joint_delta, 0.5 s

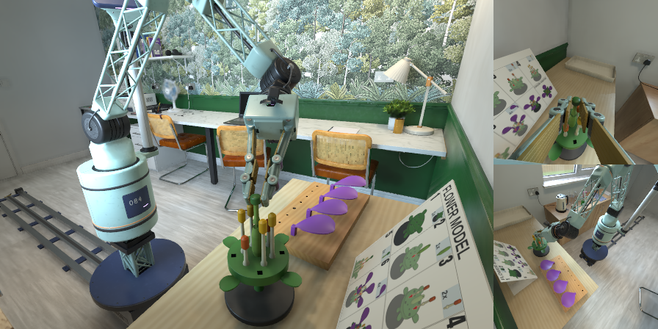R joints -7 38 99 -71 58 128, 895 -169 256, 25 -77 -58, -95 -30 0, 20. Torso joints 31. Camera 1133 -546 493, -53 76 -37, 83 56 -4

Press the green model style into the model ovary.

R500503502496499506480
